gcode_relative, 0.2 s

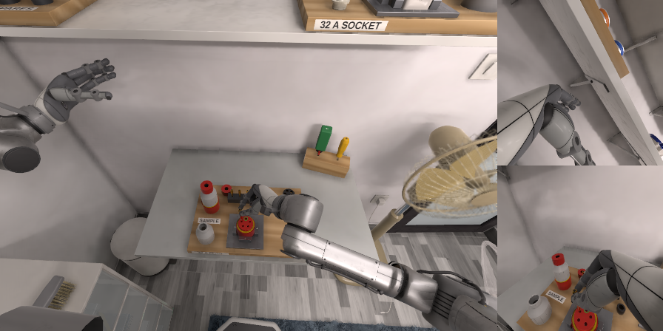R 479 67 179, -14 60 -79, 97 23 0, 0, tips 17 39 134, 18 59 136, 7 48 70, -11 46 62. L 584 396 541, 43 -90 10, -90 -43 -3, 104, tips 9 10 133, 25 -112 135, 7 -113 135, -11 -113 131. Camera 131 11 817, 64 7 -77, 11 -99 0

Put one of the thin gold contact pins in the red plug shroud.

T1 G91 G1 X1.4 Y-1.6 Z-6.0 A2.5 B0.0 C0.0 S0.0
